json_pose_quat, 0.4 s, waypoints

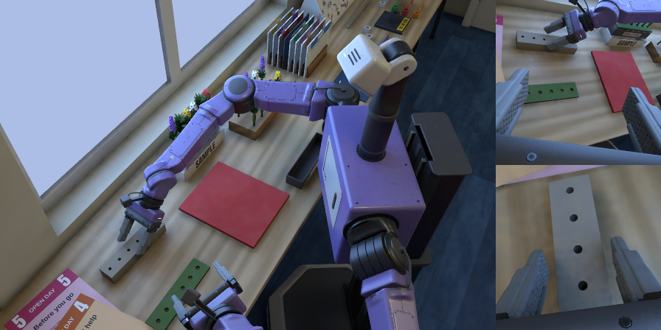R 669 28 50, 43 56 -70, 79 -61 0, 63. L 453 309 336, 38 -78 -49, -80 -54 25, 94. Base. Camera 379 756 1225, -3 -65 -76, -100 4 1
{"right": {"position": [0.669, 0.028, 0.050], "rotation": [0.171, -0.828, -0.407, -0.345], "gripper": 0.063}, "left": {"position": [0.453, 0.309, 0.336], "rotation": [0.326, 0.790, -0.349, 0.384], "gripper": 0.094}, "base": [0.000, 0.000, 0.000]}

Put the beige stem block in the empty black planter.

{"right": {"position": [0.669, 0.029, 0.050], "rotation": [0.170, -0.828, -0.407, -0.345], "gripper": 0.044}}
